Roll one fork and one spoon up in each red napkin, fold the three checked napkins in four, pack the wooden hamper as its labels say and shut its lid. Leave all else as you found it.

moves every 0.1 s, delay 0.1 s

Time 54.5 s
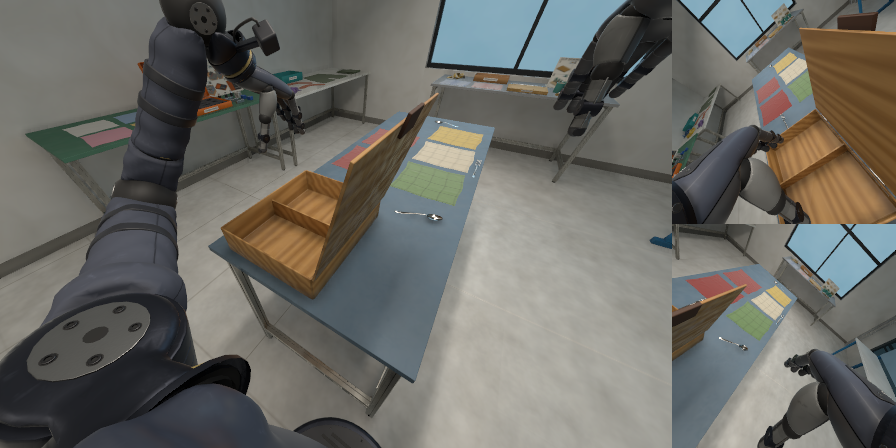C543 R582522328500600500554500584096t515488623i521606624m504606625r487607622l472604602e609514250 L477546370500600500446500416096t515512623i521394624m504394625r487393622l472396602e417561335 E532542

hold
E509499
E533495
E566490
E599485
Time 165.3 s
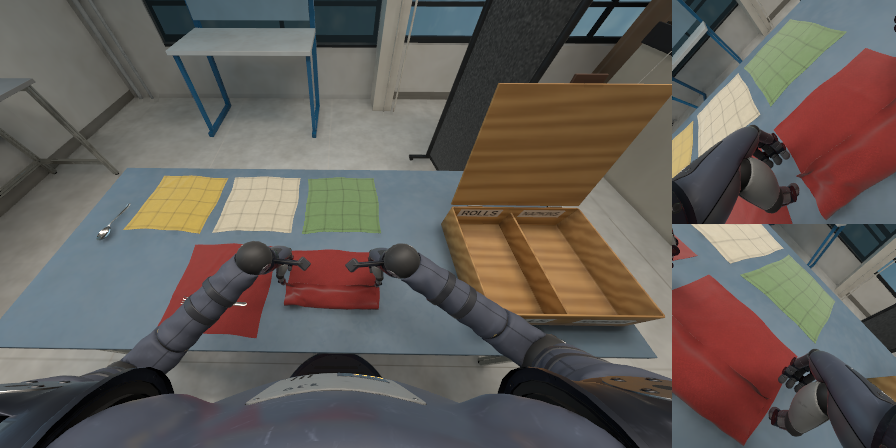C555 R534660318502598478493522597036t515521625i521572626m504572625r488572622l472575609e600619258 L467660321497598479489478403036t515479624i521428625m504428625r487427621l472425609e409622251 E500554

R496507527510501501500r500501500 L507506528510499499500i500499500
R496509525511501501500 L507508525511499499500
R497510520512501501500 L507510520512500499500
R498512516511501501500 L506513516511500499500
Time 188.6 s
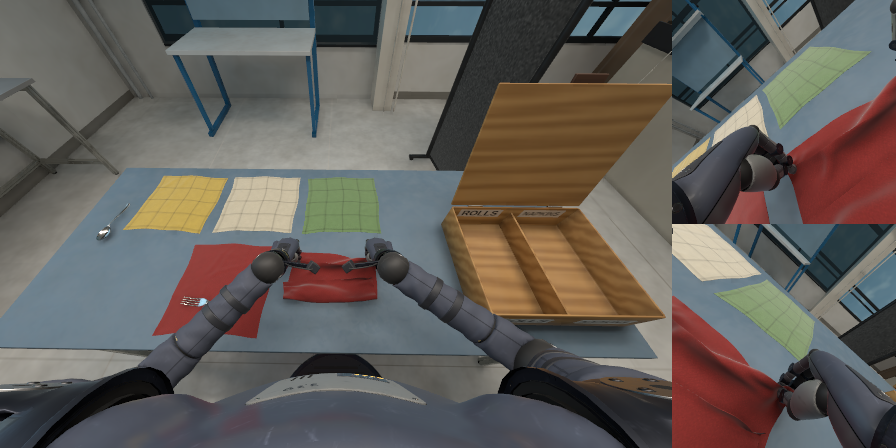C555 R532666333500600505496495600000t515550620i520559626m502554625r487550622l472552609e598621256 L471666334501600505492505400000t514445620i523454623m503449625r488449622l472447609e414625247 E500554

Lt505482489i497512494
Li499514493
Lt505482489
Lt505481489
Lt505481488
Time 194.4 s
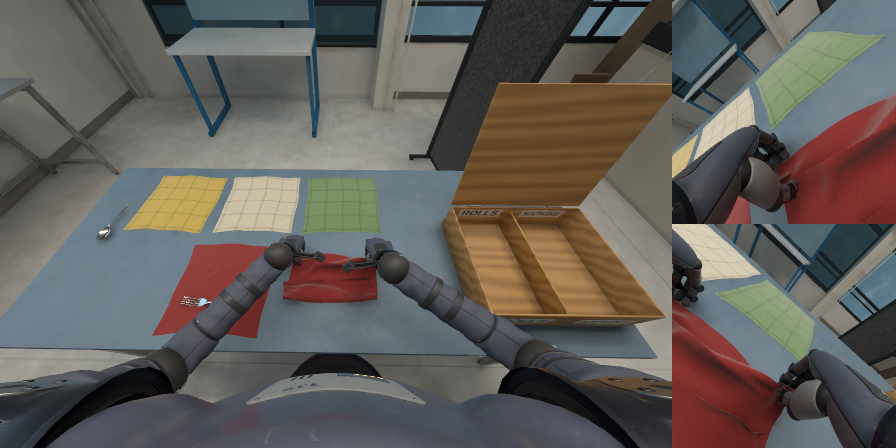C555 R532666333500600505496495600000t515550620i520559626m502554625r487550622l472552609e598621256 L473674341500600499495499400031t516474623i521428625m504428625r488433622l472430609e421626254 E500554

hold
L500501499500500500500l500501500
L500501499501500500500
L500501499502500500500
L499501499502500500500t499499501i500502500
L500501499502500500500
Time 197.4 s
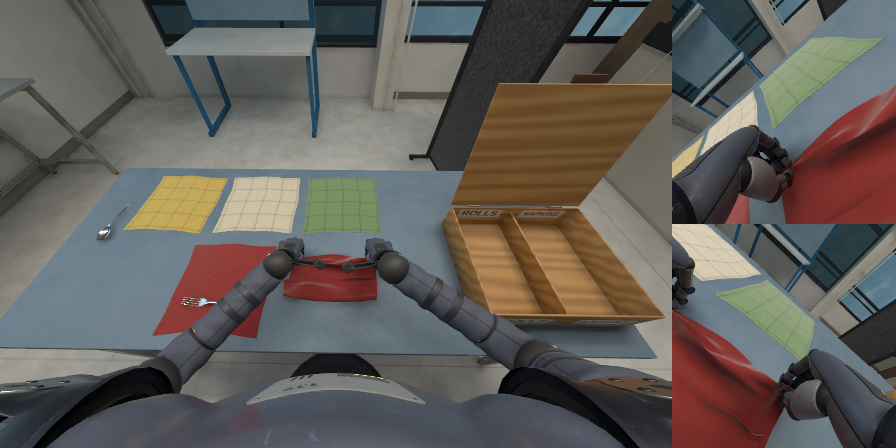C555 R532666333500600505496495600000t515550620i520559626m502554625r487550622l472552609e598621256 L473675340500600505495505400003t516459622i520442624m504440624r488443622l472440609e419627251 E500554

Lt500497500i500502500m500502500r500502500
Lt500497499i500502499l500502500
Lt500497499i500503499m500502500r500502500l500502500
Lt500497499
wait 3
Lt500496499m500501500
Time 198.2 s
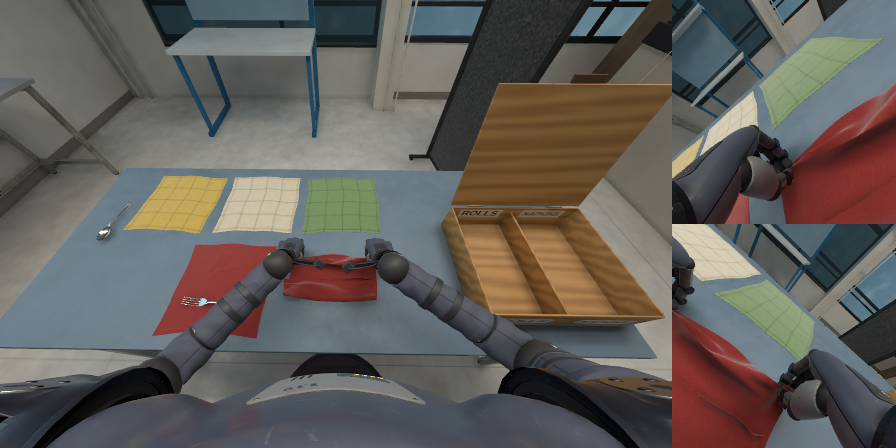C555 R532666333500600505496495600000t515550620i520559626m502554625r487550622l472552609e598621256 L473675340500600505495505400000t516458622i521443624m504443625r488446622l472444609e419627251 E500554

Lr500501500
Ll500501500
Li500504500
Li500504499m500501499
Lr500501500l500501500
Lt501496499i500504499m500502500
Lt501490496i500507497m500503499
Lt502487495i500509497m500504499
L500499499t501486494
L499495497i499510497
L499491494500501500500m500503499r500501500l500501500
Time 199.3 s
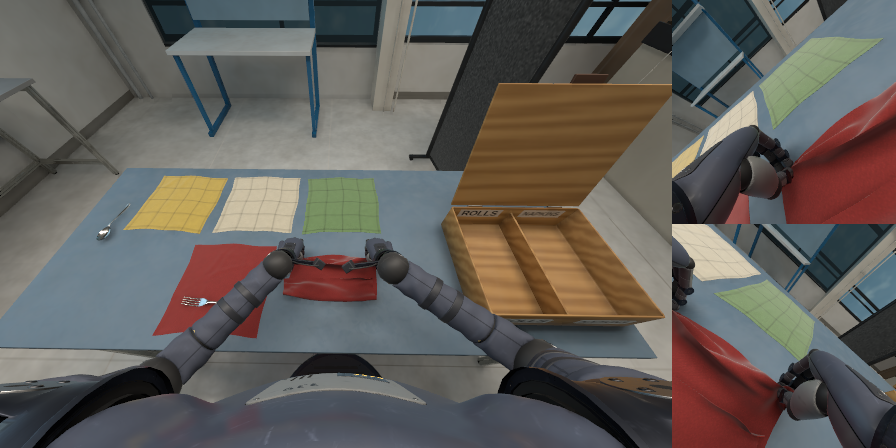C555 R532666333500600505496495600000t515550620i520559626m502554625r487550622l472552609e598621256 L473675339500600505495505400000t516456622i522443625m504446624r488448622l472446609e419627251 E500554

L498489492t501487495
L498489491500501500500i499511496
L498488492500502500500
L499489493m500504498r500501500l500501500
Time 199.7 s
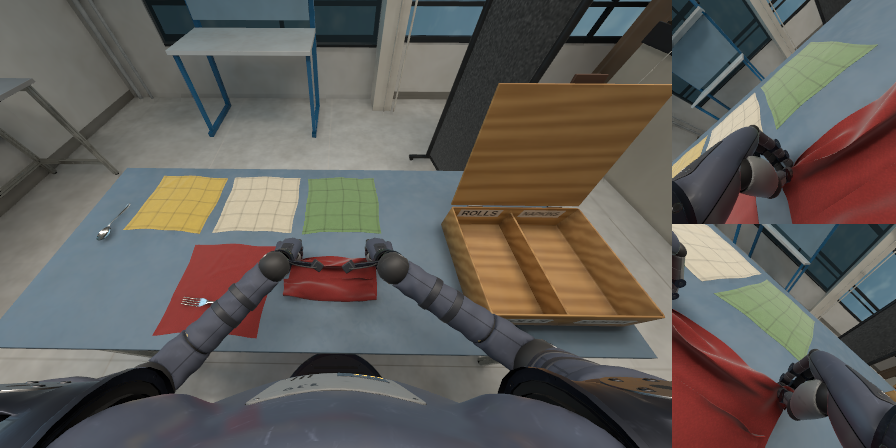C555 R532666333500600505496495600000t515550620i520559626m502554625r487550622l472552609e598621256 L473670336500600505494505400000t516455622i521443626m504446624r488448622l472446609e417626249 E500554

L499491494500501500500t502487494
L499494495
hold
hold
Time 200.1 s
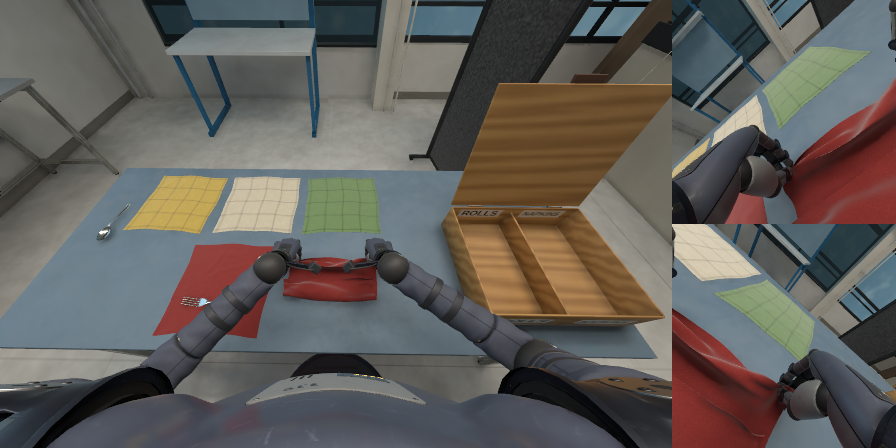C555 R532666333500600505496495600000t515550620i520559626m502554625r487550622l472552609e598621256 L472666334500600506492506400000t516455622i521443626m504446624r488449622l472447609e415625247 E500554

hold
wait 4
R500496496501499500500 L499496496501501500500
R500492492503499500500t504523486i499476490m503491496 L499492492502501500500
R500490488504499500500t504520489i499479491m502492496 L498489489503501500500
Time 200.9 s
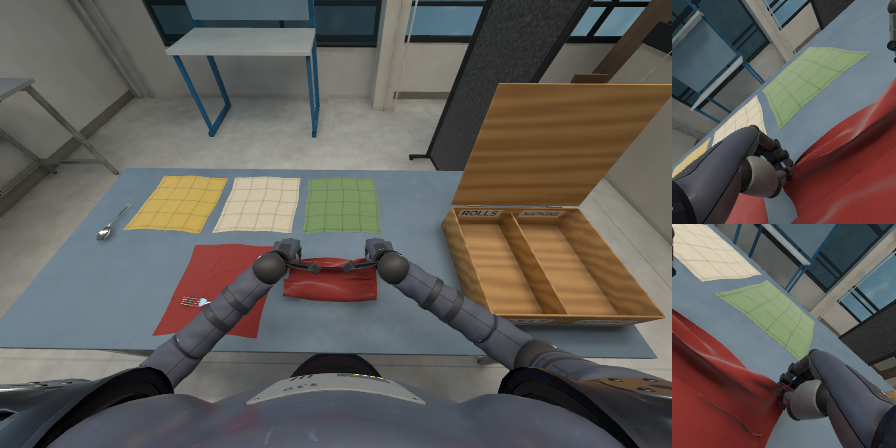C555 R532665332500600506496494600000t515550620i520559626m502554625r487550622l472552609e598621255 L472666333500600506491506401000t516455622i521443626m504446624r488449622l472447609e414625246 E500554

R500489487504498500500t503517491i499480492m502493496 L498488487504502500500
R500489485504498500500t503515493i499482493m501493497l500499500 L498489485505502499500
R500490484505498501500t503514494m501494497 L499490484505502499500
R500493482505498501500t501513494i498483494 L499492483505502500500
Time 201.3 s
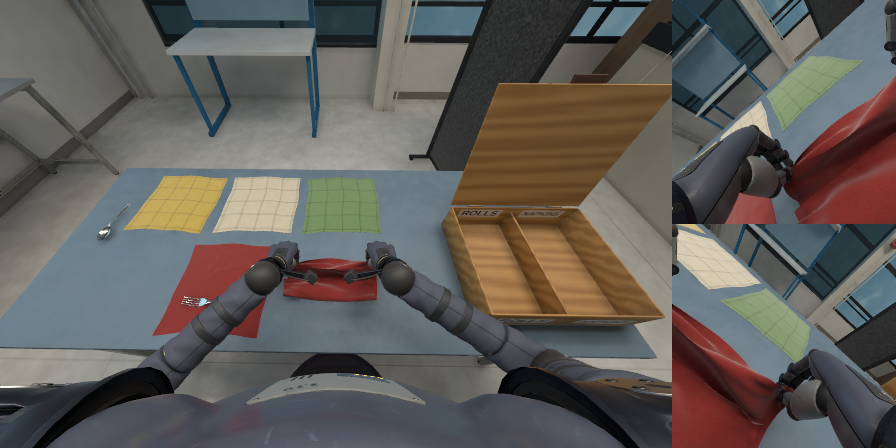C555 R532662328500599511494489599000t516549621i522559626m504554625r487550622l472552609e601620251 L471661329501599511489511401000t516455622i521443626m504446624r488449622l472447609e411624241 E500554

R500495480505498500500t502512494i500484494 L499494481505502500500
R500496478506499500500t502511495r500499500e509497482 L499497478505501499500e490494477
R500498477506500501500 L500498477506500499500e492493474
R500500476506500501500 L500499476507500499500
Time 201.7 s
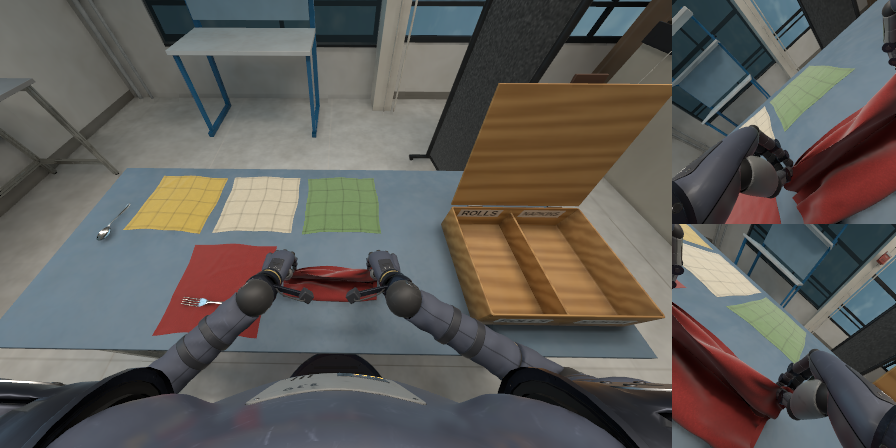C555 R532658319498598520491480598000t516548621i522558626m504554625r487549622l472551609e605619243 L471658320503598519487519403000t516455622i521443626m504446624r488449622l472447609e406621232 E500554

R500500476507500501500t501511495 L500500475507500499500
R500500475507500501500 L500501475507500499500
R500501476507500500500m501495497 L500502476507500499500
R500505477507500500500 L500505477507500500500
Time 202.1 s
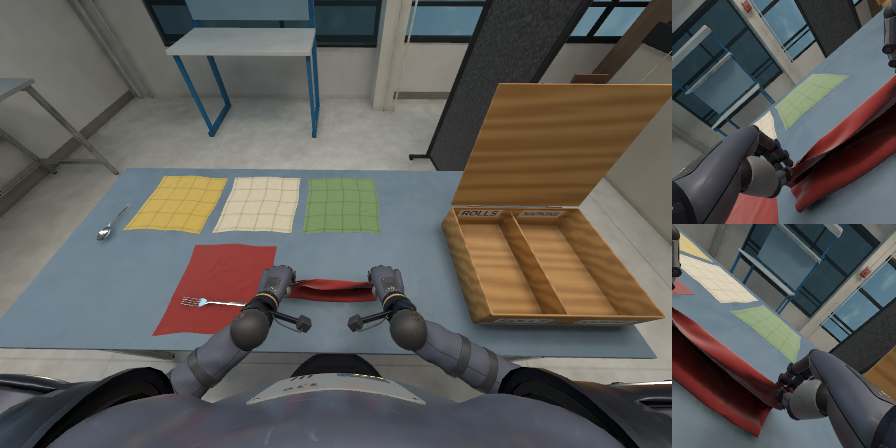C555 R532658311497596528491472595000t516548621i523558626m504554625r487549622l472551609e607617232 L471658311504596528487528405000t516455622i521443626m504446624r488449622l472447609e405618218 E500554

R500509478507500501500 L500509478506500500500
R501512480506500501500 L500512480506500499500
R501514481506500501500e502496485 L500513481506500499500e507491473
R500513483506500500500 L499513483506500499500e508492476
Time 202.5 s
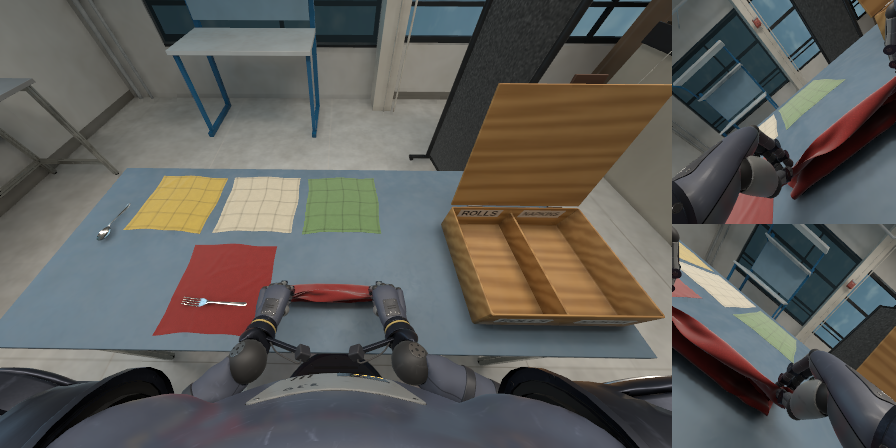C555 R532661300496592539492461592000t516548621i523558626m504554625r487549622l472551609e608615222 L471661301505592538488539409000t516455622i521443626m504446624r488449622l472447609e407614205 E500554

R499513485505500500500 L500513485506500499500e510493478
R499513487504500501500 L500513487505500500500
R500512489504500501500 L500512488504500500500
R501511491504500500500 L500511491503500500500t501490496
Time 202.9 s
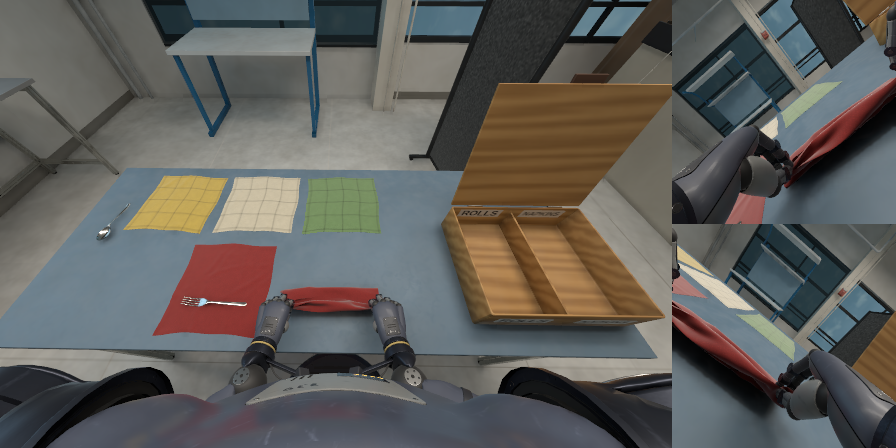C555 R532666294496589546492454588000t516548621i523558626m504554625r487549622l472551609e608614217 L470666294506589546488546412000t516452621i521446625m503446624r488449622l472447609e411611196 E500554

R500510493503500500500 L500510493503500499500
R500507496 L500506496m501503499
Li499510496
R500500500
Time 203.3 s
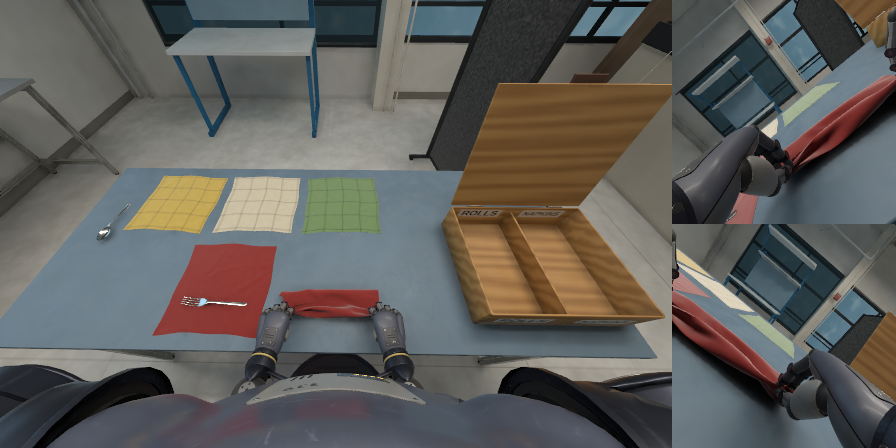C555 R532670291495587550492450586000t516548621i523558626m504554625r487549622l472551609e607614215 L471670291507586550488550414000t516452621i521445625m504446624r488449622l472447609e413610193 E500554

hold
L500501500
R500502498502500500500 L499503498502500500500
R500506496504500500500 L499506496504500500500
R500508494505500501500 L500507494504500500500
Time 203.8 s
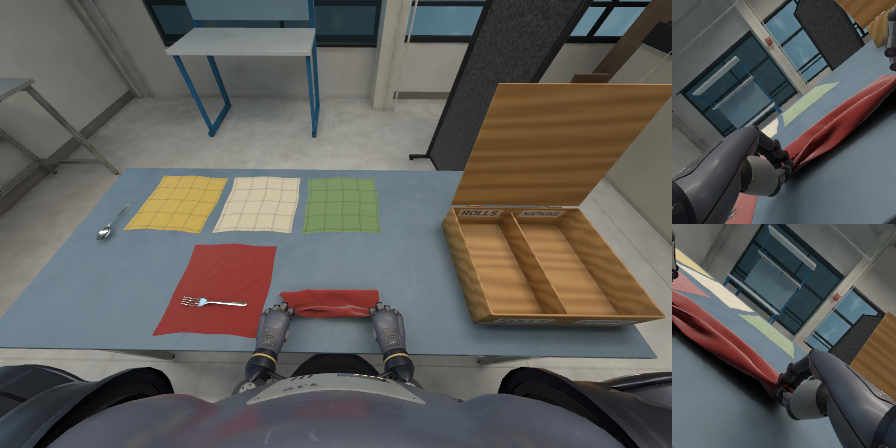C555 R532671291495586551492449586000t516548621i523558626m504554625r487549622l472551609e607614215 L470671291507586551488551415000t516452621i521445625m504446624r488449622l472447609e413610192 E500554

R500507495505500501500t501510496i498486495 L500507495504500500500e501501500
R500503496t500505498i498489496m500497498r500503500l500502500 L500504496503500499500t501495498i499507497m500502499r500498500l500499500
R500500497t499495501i498495498m500501499r500507500l499506500 L500500497t500506501i499501499m500498500r500494500l500494500
R500499497t499486503i498502499m500506500r501508500l500511500 L500498498t499515503i500495500m500493501r500492499l500492500
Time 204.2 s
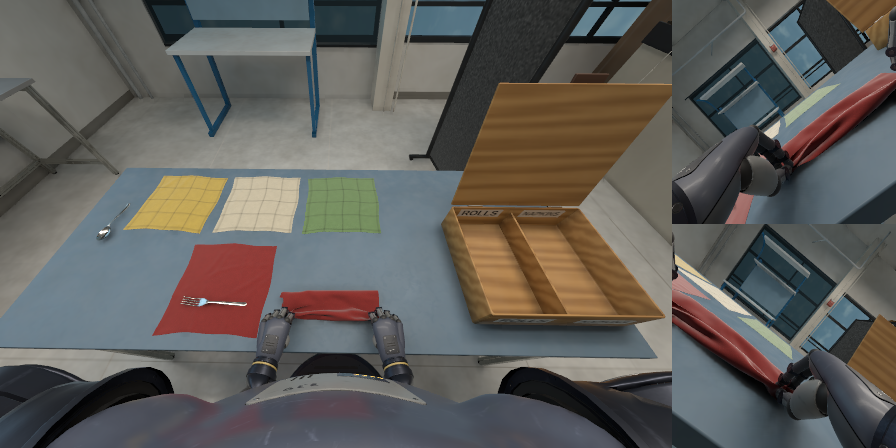C555 R532673289495583556492444582000t516548621i522558626m504554625r487549622l472551609e606615214 L470673289508583555489556418000t516452621i521444625m504446624r488449622l472447609e413610193 E500554

R500499498t499487503i499501499m500504500r500508500l500507500 L500499498i500496500m500494501r500493500
R500498498t500484502i500508500m500509501r500509500l500509500 L500499497t500514502i500492500m500492500r500491500l500492500
R501498497t500494500i500504500m500504500r500506500l501505500 L500498497t500506501i500496500m500496500r500495500l501494500
R500499495499500500500t500495500i500505500m500505500r500506500l501506500 L500498496499500500500t500505500i500496500m500496500r500495500l501494500
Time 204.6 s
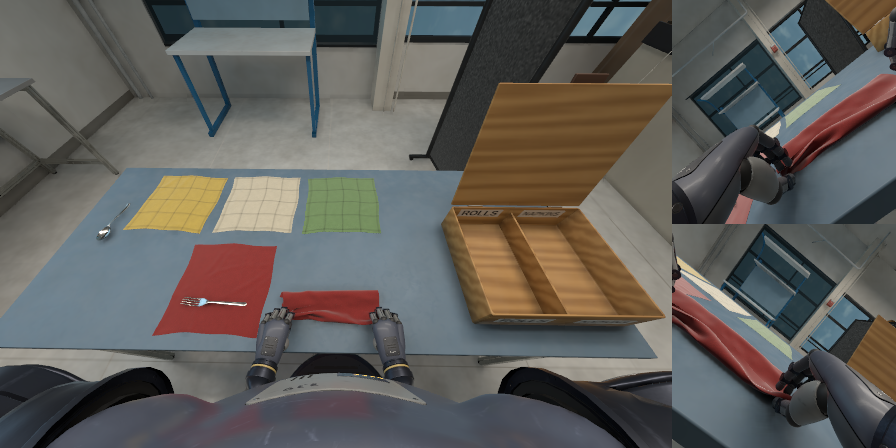C555 R532673288495583556492444582009t515535624i521559625m504559625r488558622l472560609e606614214 L470673288508583555489556418010t515465624i521440625m504440625r488441621l472439609e412609192 E500554

R500499493498500500500t500496500r500504500 L500499494498500501500t500504500i500497500m500497500r500497500l500496500
R500498491498500500500t500496500l500503500 L500499491498500501500t500503500m500498500
R500498490497500499500t500496500i500502500m500502500r500502500 L500498490497500500500r500498500
R500498489497500499500t500498500i500501500r500501500 L501498489497500500500m500499500
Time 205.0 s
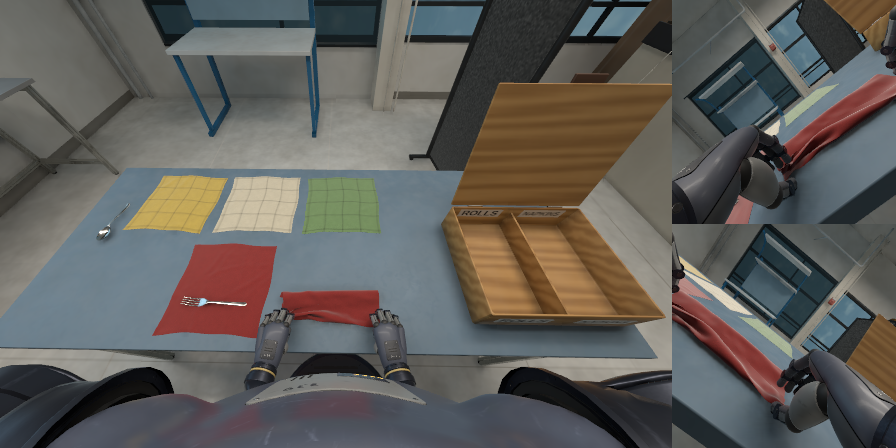C555 R532672285495584554492446584021t515529624i521565625m504565625r488566622l473567609e607613212 L470672286507584554488554417022t515471624i521435625m504435625r488434621l472432609e412607190 E500554

R500498489497500500500i500502500m500502500r500501500l500502500 L500498489497500501500t500501500i500499500l500499500
R500498489497500500500i500501500m500501500 L500498488496500501500t500501500m500499500r500499500
R500499490496500500500i500501500m500501500r500501500 L500498489497500500500i500498500m500499500l500498500
R500499491 L501499491497500500500t500501500
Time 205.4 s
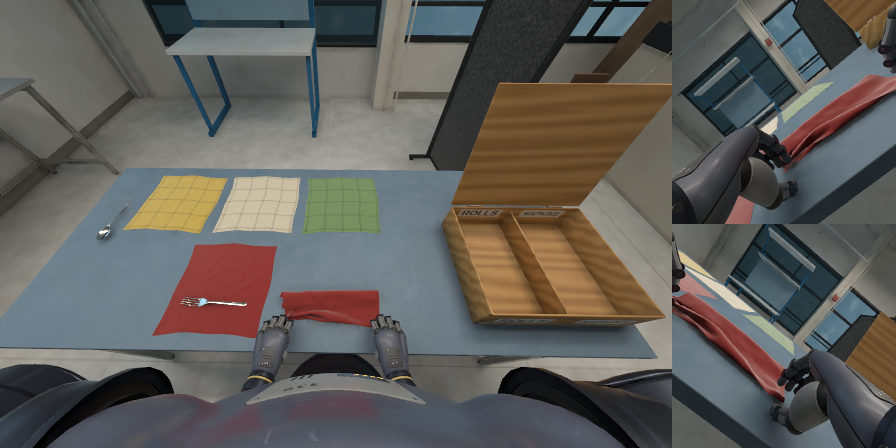C555 R532671280495586550492450586026t515526624i521567625m504567625r488567622l473570609e607612210 L470671280506587549488550414024t515473624i521434625m504433625r488433621l472431609e412604187 E500554

R500498493498500499500t500496500i500504500m500504500r500504500l500504500 L500498493497500500500t500505500i500496500m500496500r500496500l500496500
R500494498496500499500 L499494498496499501500m500496500
R500490503493500499500t500496500i500504500m500504500r500504500l500504500 L499490502494499501500t500504500i500496500m500496500r500496500l500496500
R500486506491500499500t500493500i500506500m500506500r500507500l500506500 L500486506491500501500t500506500i500493500m500493500r500493500l500493500
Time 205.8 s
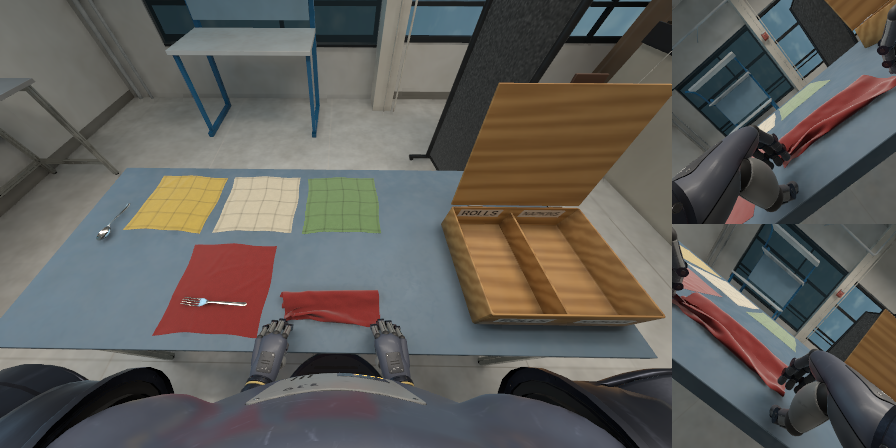C555 R532670277496589545492454589032t515523624i521570625m504570625r488571622l473573609e608611208 L470670277506589545488545412032t515477624i521430625m504430625r488429622l472427609e412602184 E500554

R500483506490500499500t500496500i500504500m500504500r500504500l500504500 L501483507490500501500t500504500i500496500m500496500r500496500l500496500
R500482507489500499500t500491500i500509500m500509500r500509500l501507500 L501482508489500501500t500510500i500491500m500491500r500491500l501491500
R499483507489500499500t500497500i500503500m500503500r500503500l500503500 L500483507489501502500t500504500i500497500m500497500r500497500l501497500
R499485507490500499500t500491500i500509500m500509500r500509500l500507500 L500485506490501501500t500509500i500491500m500491500r500491500l501494500
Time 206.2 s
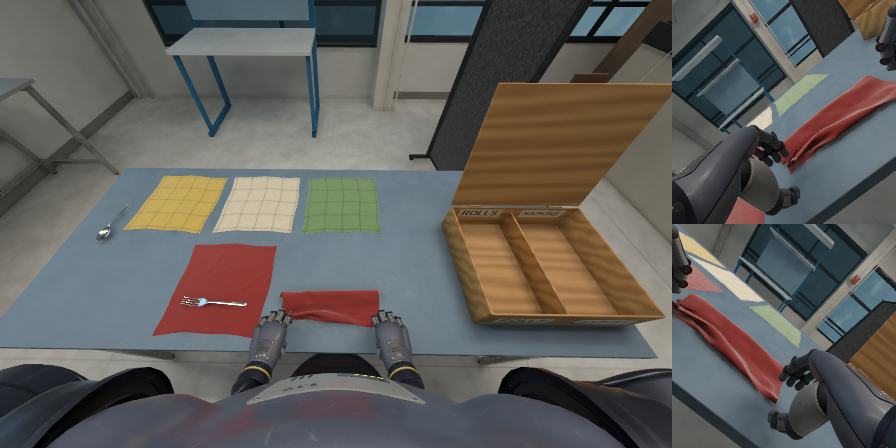C555 R532664279497594534491466594042t515518624i521575625m504576625r487576622l472578609e609610210 L470664279504594534488534407042t515482624i521424625m504424625r488424622l472422609e410603186 E500554

R499487505492500499500 L501488504492500501500
R500492502 L501493502495500501500
R500498500499500500500l500502500 Ll500497500
L500500499
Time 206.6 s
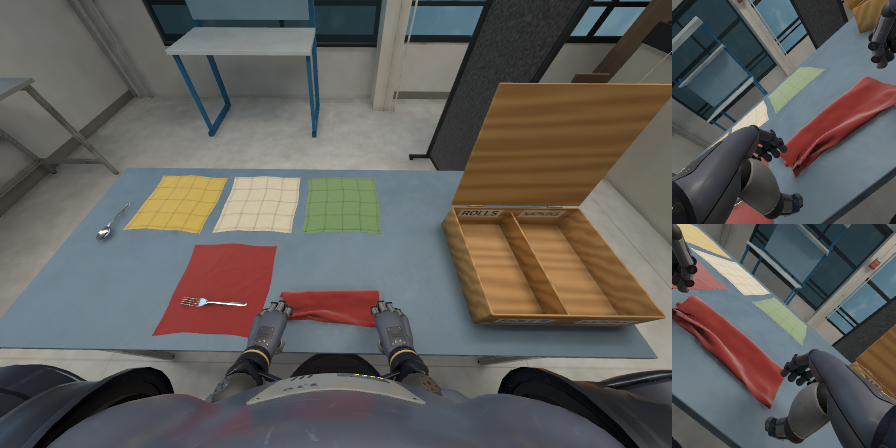C555 R532658280498598521491479597062t515509624i521585625m504585625r487586622l472586609e609612212 L470658281503598521487521403062t514491624i521415625m504415625r488414622l473414610e407606192 E500554

R500500500l500502500
L498500500
L492497502l500499500
L484494504499499500500
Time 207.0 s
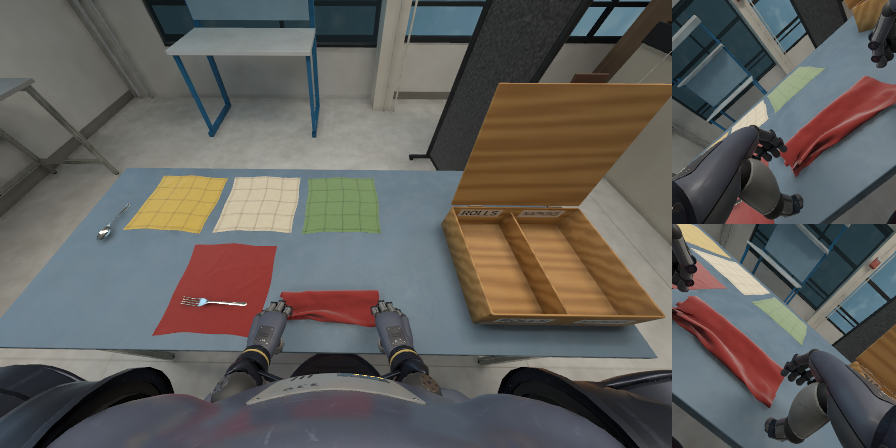C555 R532658281498598521491479597063t515508624i521586625m504586625r487586622l472589609e609612213 L470658281502598520487521403063t515492624i521414625m504414625r488414622l473411609e407606192 E500554

L477492506498498500500
R498500501t500501500r500497500l500497500 L473492507498497500500l499498499
R492500508499501500500t501506500i500497500m500499500 L470490508498497500500
R484500516497501500500t500504500m500497500r500497500l500498500e481518513 L468490508498497500500
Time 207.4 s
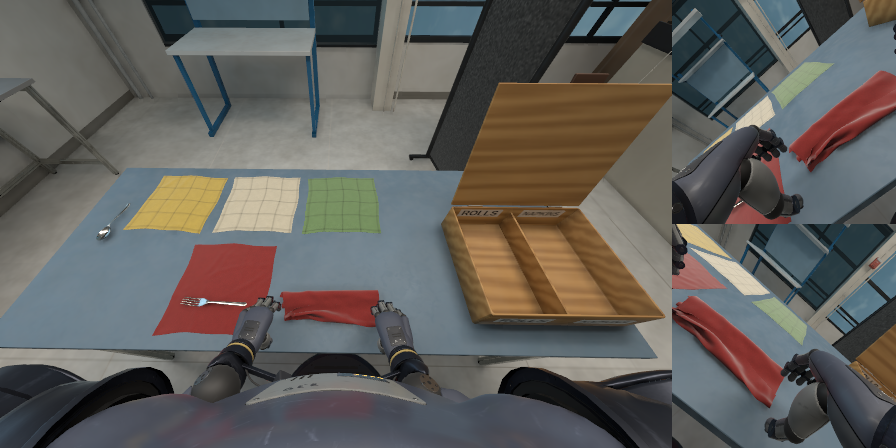C555 R532658281498598521491479597063t515508624i521586625m504586625r487586622l472587609e609612213 L461655283502598518489519402063t515492624i521414625m504414625r488414622l473412609e399602195 E500554

R478500522496501500500t500504500i500495500m500495500r500496500l500496500e473523519 L466489509497497500500
R475500524496502499500t500504500i500495500m500495500r500495500l500496500e467525520 L465490509497497500500
R474501525496503500500t500504500i500495500m500495500r500495500l500496500 L471492508498498501500
R475501524495502500500t500504500i500496500m500495500r500496500l500496500 L485496504
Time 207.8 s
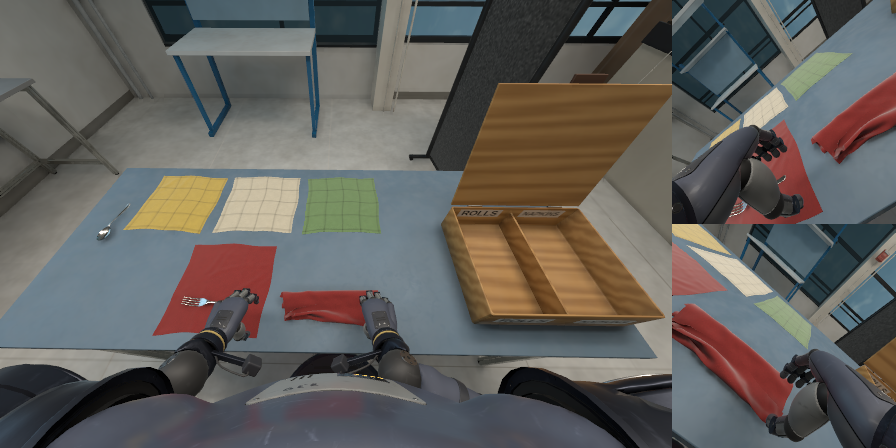C555 R523659289499599516493484598052t515514624i521580625m504581625r487580622l472582609e598621219 L447651287502599515494515401063t515492624i521414625m504414625r488414622l473413610e387592200 E500554

R484500515t500503500i500498500m500499500 L496499501
Ri500498500m500498500
Rt500503500i500498500
R501500499t500499500i500499500m500499500
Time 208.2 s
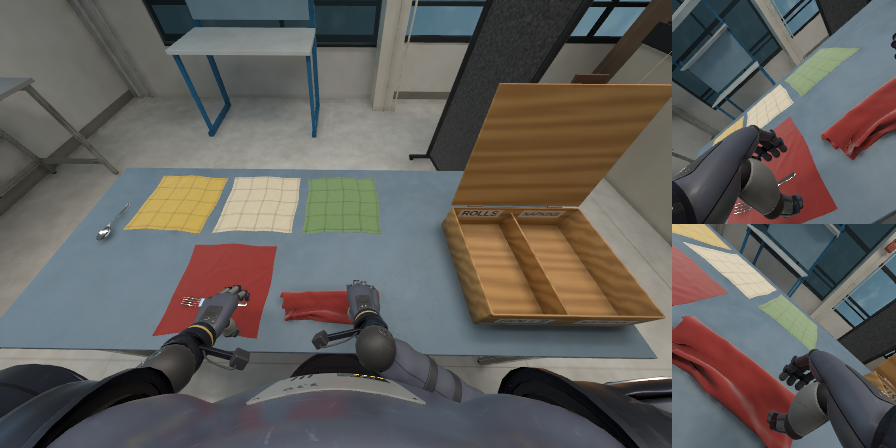C555 R516659295499599512495488599045t515518624i521577625m504578625r488577622l472578609e588627225 L443650288501599514494514401063t515492624i521414625m504414625r488414622l473413610e384589202 E500554

Rt500499500m500499500
Rt500499500
hold
L499500500
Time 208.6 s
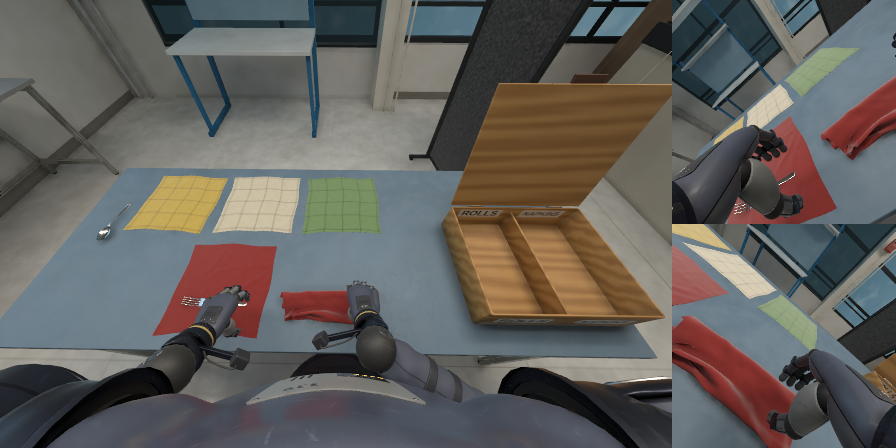C555 R516659295499599512495488599043t515517624i521575625m504576625r488577622l472578609e588627225 L443650288501599514494514401063t515492624i521414625m504414625r488414622l473413610e384589202 E500554

hold
L500500500
hold
hold
R500502499t500502500i500499500m500499500r500498500l500498500
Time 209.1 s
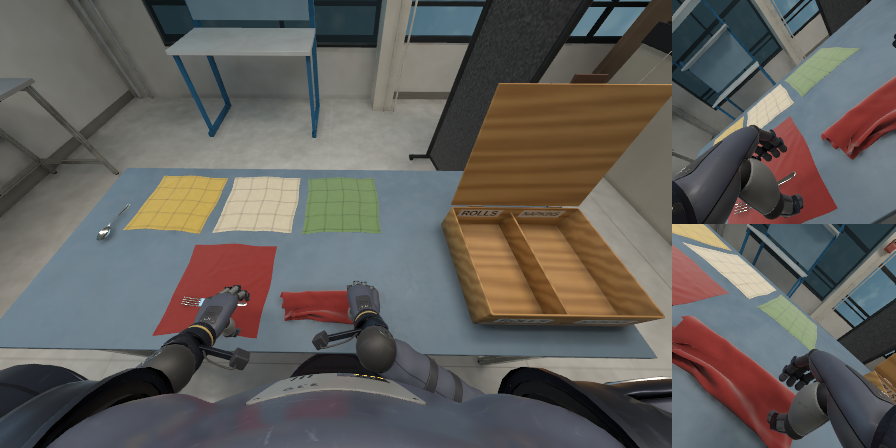C555 R516659295499599512495488599043t515517624i521575625m504576625r488577622l472578609e588627225 L443650288501599514494514401063t515492624i521414625m504414625r488414622l473413610e384589202 E500554

R500504497t500505500i500498500
R500505496t500503500r500499500l500499500
R500504496t500497500i500503500m500503500r500503500l500503500
R500503496t500492500i500507500m500506500r500506500l500507500
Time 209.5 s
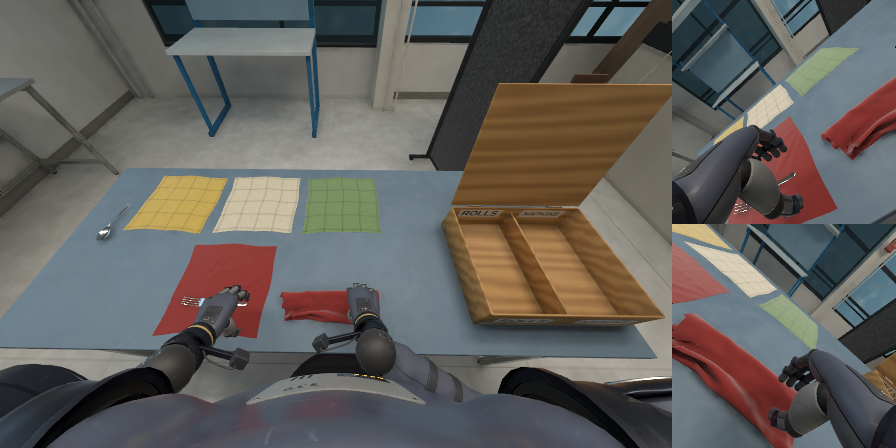C555 R516661294499599512495488599039t515521624i521574625m504575625r488575622l472577609e588626224 L443650288501599514494514401063t515492624i521414625m504414625r488414622l473413610e384589202 E500554

R500503496t500495500i500504500m500503500r500503500l500504500
R500503496t500492500i500507500m500507500r500507500l500507500
R500502496t500496500i500503500m500503500r500503500l500503500
R500501495t500492500i500508500m500508500r500508500l501505500
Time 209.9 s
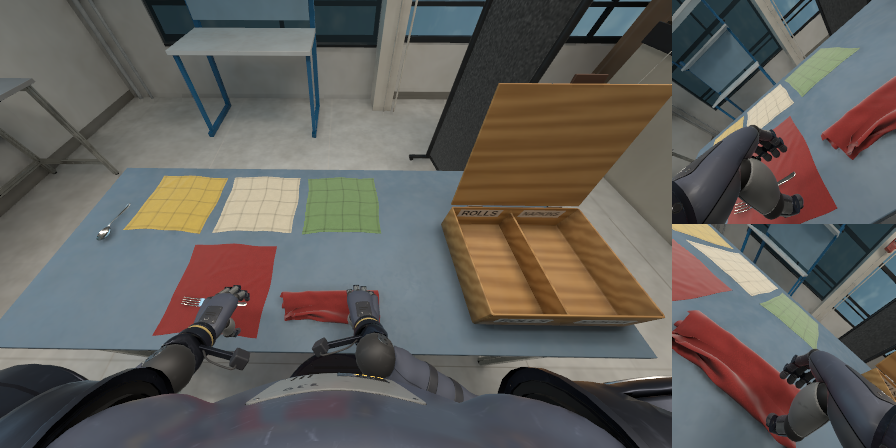C555 R516662292499599512495488599055t515512624i521582625m504582625r487582622l472585610e589626223 L443650288501599514494514401063t515492624i521414625m504414625r488414622l473413610e384589202 E500554

R500501495t500497500i500503500m500503500r500503500l500502500
R500501496t500492500i500507500m500507500r500508500l500506498
R500500496t500497500i500503500m500503500r500503500l500503499
R500500496t500492500i500507500m500507500r500507500l500507497
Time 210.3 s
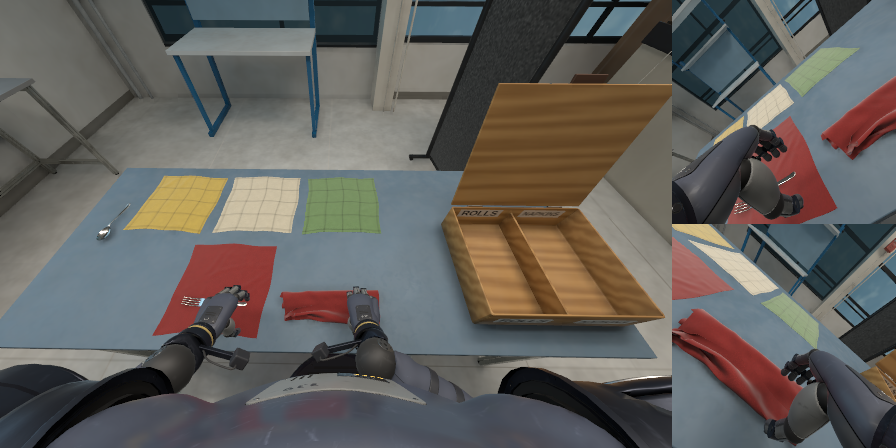C555 R516662291499599512495488599069t515505624i521589626m504589626r487589622l473588609e589626221 L443650288501599514494514401063t515492624i521414625m504414625r488414622l473413610e384589202 E500554

R501501496l500507497
R501501497t500496500i500504500
R500500499
hold
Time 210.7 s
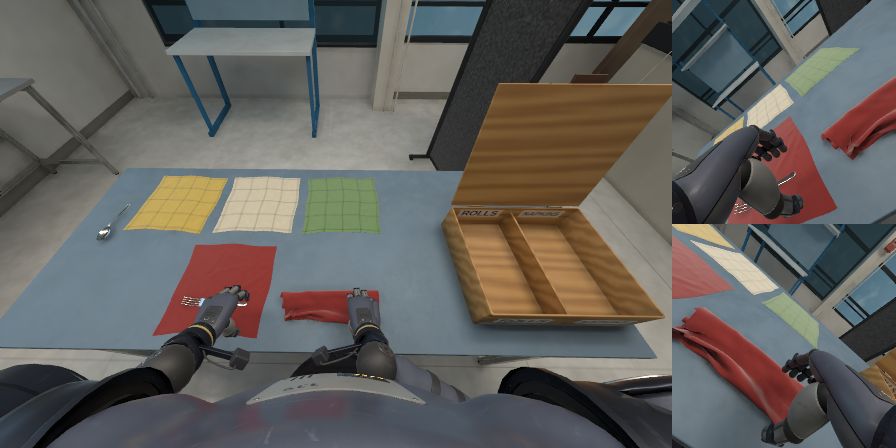C555 R516663289499599512495488599080t515499624i521594626m504594625r487594622l473592608e590625220 L443650288501599514494514401063t515492624i521414625m504414625r488414622l473413610e384589202 E500554

hold
R495500507499501500500t500504500i500497500m500496500r500497500l499499501 L497500506
R490500514498501500500t500509500i500492500m500491500r500492500l499495501 L494500513500499500500
R486499519497502500500t500512500i500489500m500489500r500489500 L491500519499499500500
R484499521497502500500t500503500i500499500m500499500r500494500e477510520 L490499521499499500500e490501522
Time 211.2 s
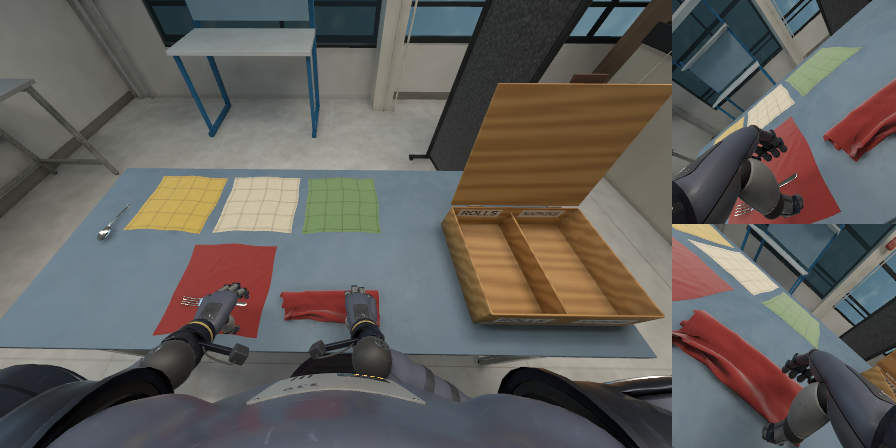C555 R515663291499599511496489599076t515501624i521592626m504592625r487593622l473592608e586627223 L442650290501599514494514401063t515492624i521414625m504414625r488414622l473413610e383589205 E500554

R482499522496502500500t500507500i500497500m500499500r500495500l500496500e475509522 L489499523499499500500
R483500521496502499500i500494500m500493500r500494500l500492500e474508521 L488500524499499500500
R483500519496502499500t500511500i500489500m500488500r500488500l500488500 L488499525499499500500
R483500517496502500500t500510500i500488500m500488500r500489500l500495500 L489499525499498500500
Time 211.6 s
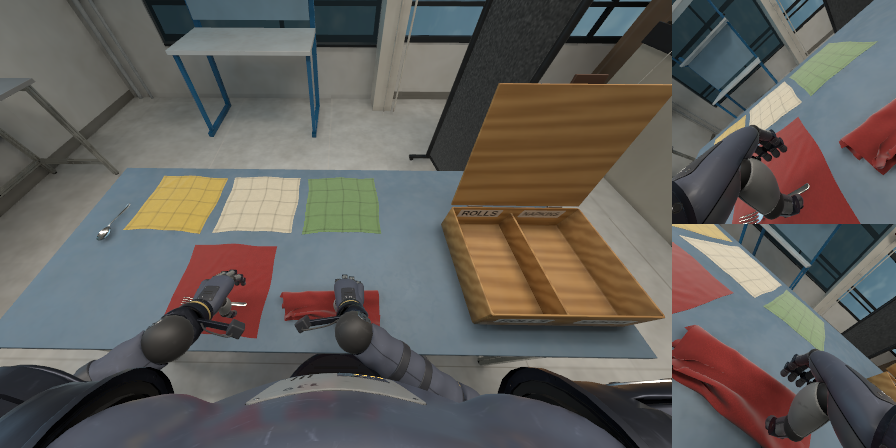C555 R507663301500600505499495600056t515512624i521584626m504584626r487582622l473583609e575631231 L437650300500599512496512401063t515492624i521414625m504414625r488414622l473413610e379590214 E500554

R484500515497502500500t500501500i500499500m500499500r500496500l500497500 L489499523
R486503512498501500500t500506499i500497499m500498499r500498500l500497500 L490500521499499500500
R487510509t500500499i500498500m500499500 L492500518
R489516507t500503500i500495500m500497500 L494499515
